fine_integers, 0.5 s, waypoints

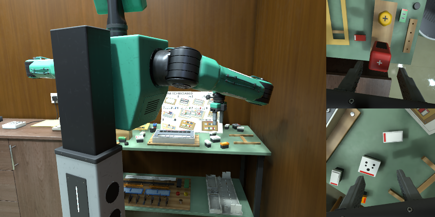R 685 -220 114, -1 0 -100, 95 -32 -1, 57. L 440 413 256, 0 0 -100, -96 -27 0, 62. Base. Camera -608 -531 459, 87 46 -20, 46 -89 -2
68527,-22037,11357,-25500,-18229,134,5729,43978,41268,25642,-25030,18973,59,6188,0,0,0

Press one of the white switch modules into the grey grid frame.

74182,-17688,6871,-26475,-16979,87,5729,44002,41371,25624,-25046,18981,87,6188,-11,10,3
